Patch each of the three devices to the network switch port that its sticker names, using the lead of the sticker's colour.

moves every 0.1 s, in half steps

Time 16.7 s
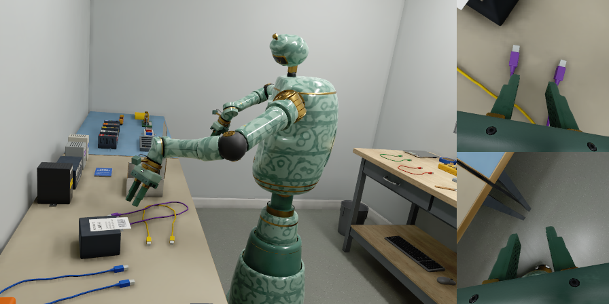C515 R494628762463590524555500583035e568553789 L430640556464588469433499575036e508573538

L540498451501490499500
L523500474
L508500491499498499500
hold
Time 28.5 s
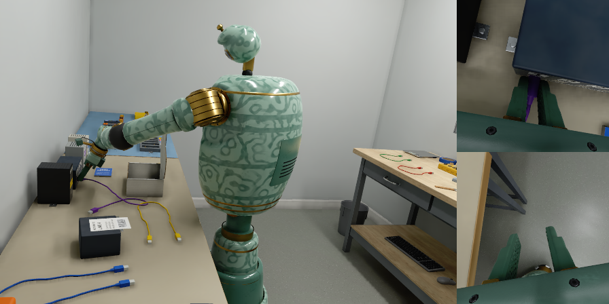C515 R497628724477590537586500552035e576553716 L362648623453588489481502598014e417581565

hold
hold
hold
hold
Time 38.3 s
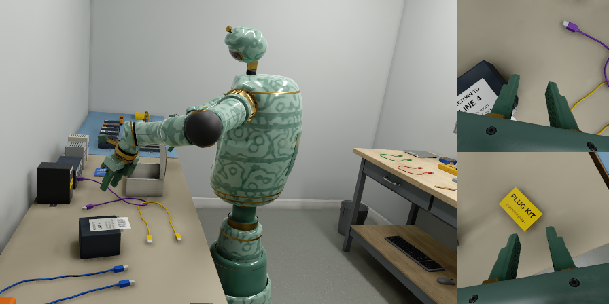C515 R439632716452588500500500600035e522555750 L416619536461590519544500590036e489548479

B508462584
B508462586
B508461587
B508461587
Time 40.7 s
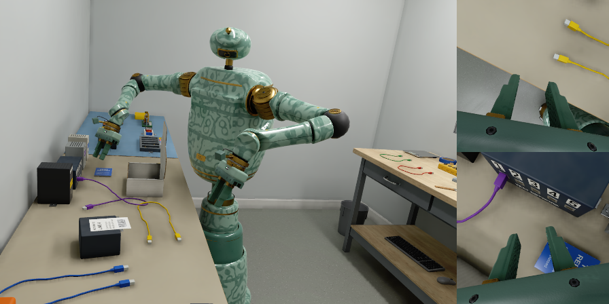C515 R370632654471588462421500561035e394555741 L499619526461590480455500590036e589548549

R508502476
R517504450500502500500
R524506425
R528508411500502500500
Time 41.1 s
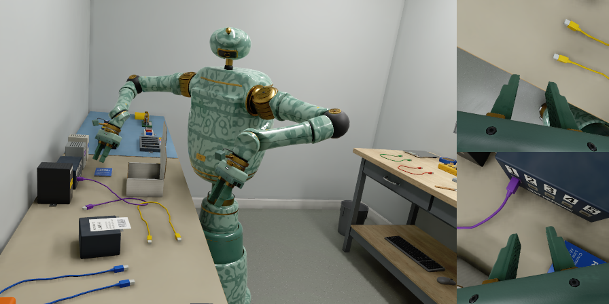C515 R373633645471588462422500562035e391558733 L499619526461590480455500589036e589548549

R531510405500502500500
R533510404500504500500
R533508404
R531508403500502500500
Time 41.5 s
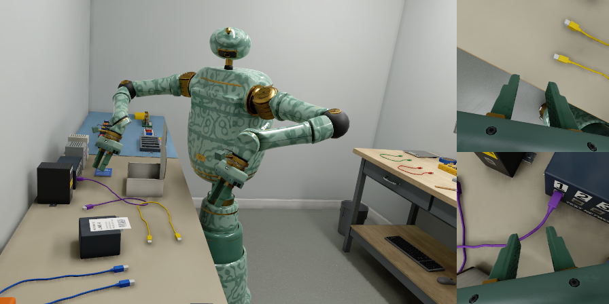C515 R379636625470588463423500564035e386563713 L499619526461590480455500589036e589548549

R531508403500502500500
R533508404
R533508404500502500500
R531508405499504501500
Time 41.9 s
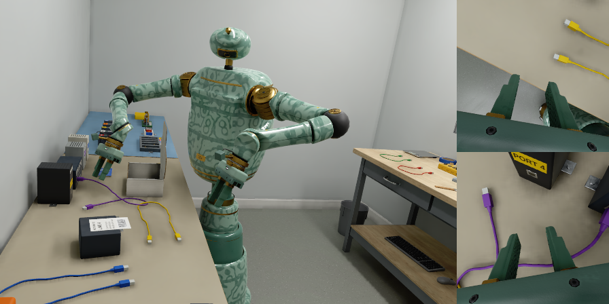C515 R385638605470588464424500565035e387567692 L499619526461590480455500589036e589549549

R530508407
R529508412500502500500
R525506429
R517502450
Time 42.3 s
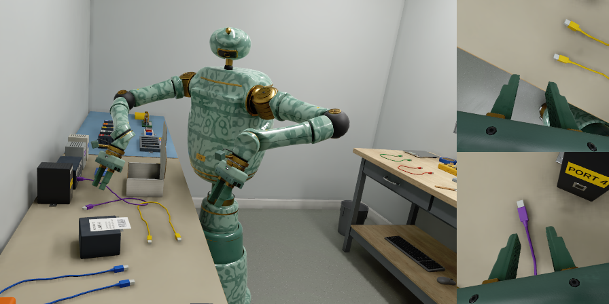C515 R390640586469588465425500566035e393569673 L499619525461590480455500589036e589549549

R507500475499502501500
hold
hold
hold
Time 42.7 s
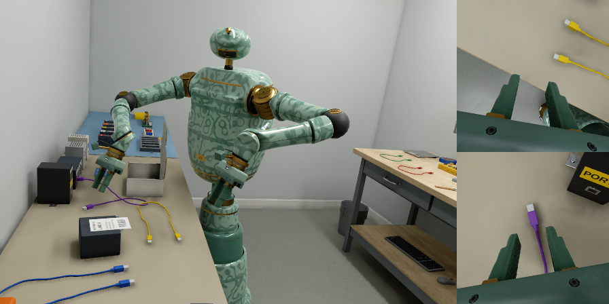C515 R391640583468588465426500567035e394570670 L499619526461590480455500590036e589548549

R500500500
hold
R496512496500498500500
R485536486500494500500
R480554480500492500500
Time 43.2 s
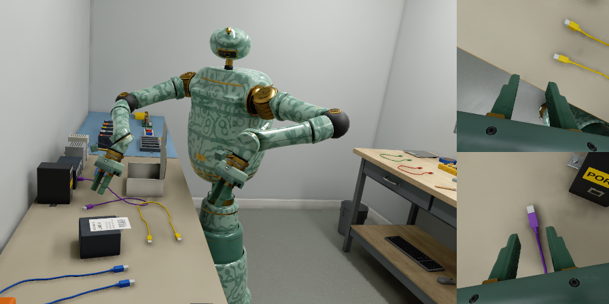C515 R390643582469588464425500566035e396572669 L499619526461590480455500590036e589548549

R480556478500492500500
R483548481
R487536485
R492524491
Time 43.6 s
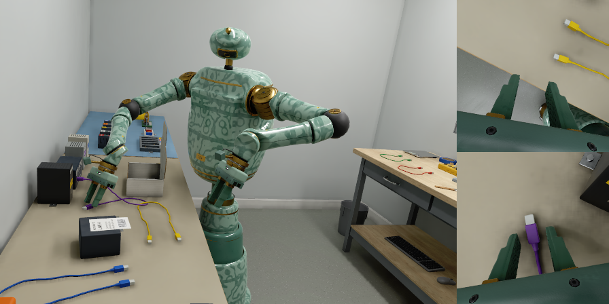C515 R386653578470588463422500563035e401577665 L499619525461590480455500589036e589548549

R496510496
hold
hold
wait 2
R501500501500500500465
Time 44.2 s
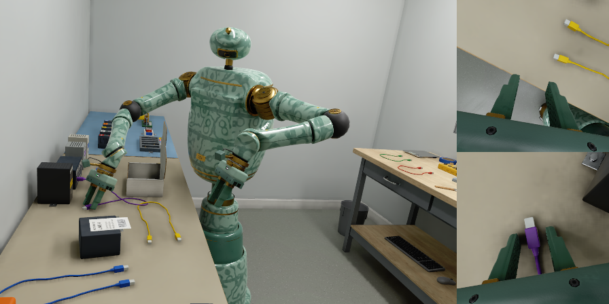C515 R386655577470588463422500563035e402578664 L499619526461590480455500590036e589548549

hold
hold
hold
R501482501
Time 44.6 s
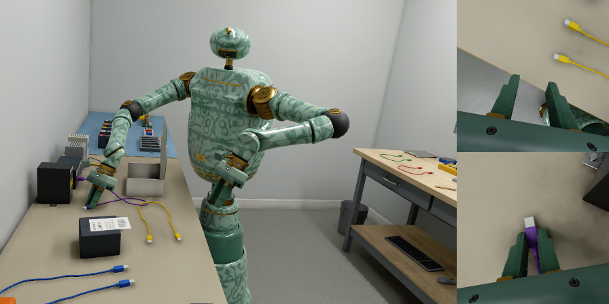C515 R386655577470588463422500563014e402578664 L499619526461590480455500590036e589548549

R502454506
R506426513
R507406523500502500500
R503412546501508499500
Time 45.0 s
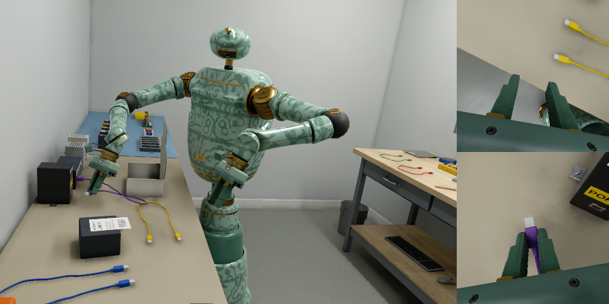C515 R387639581469588463423500564014e396570668 L499619526461590480455500590036e589548549

R493436576501518499500e459462563
R489462590501522499500
R488474583501520499500
R491486556501514499500
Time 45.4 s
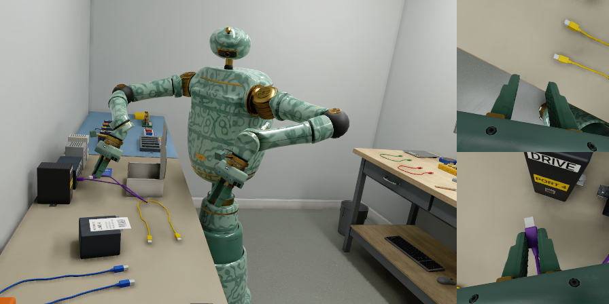C515 R385631597465588468432500574014e389564681 L499619526461590480455500590036e589548549

R496494525
hold
hold
hold
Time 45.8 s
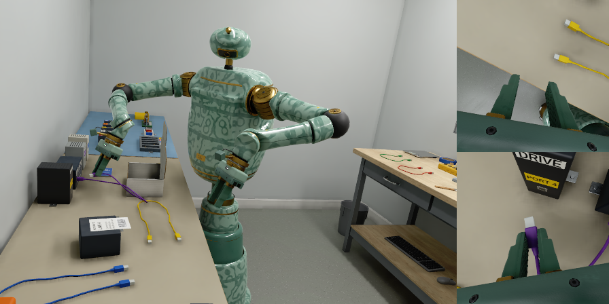C515 R385631599465588469434500575014e388563684 L499619525461590480455500590036e589548549

B500498497
B499494487
B497487472
B495480456
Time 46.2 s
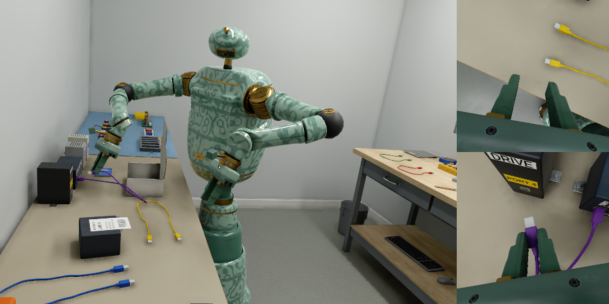C515 R380631608463588471438500578014e387563690 L490620529460590483460500592036e583548549

B493474444
B492470434
B491467428
B490466425
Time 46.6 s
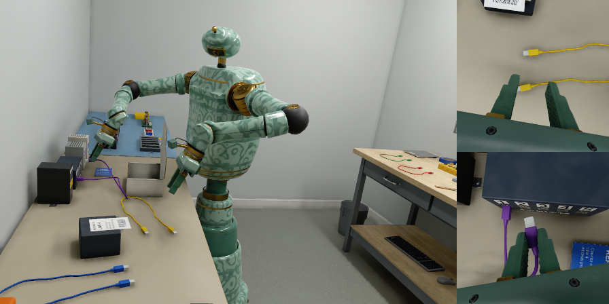C515 R366631647459588478454500589014e389563724 L459619548458590491479500598036e556548549

B490466425
B491468429
B492471436
B493475446
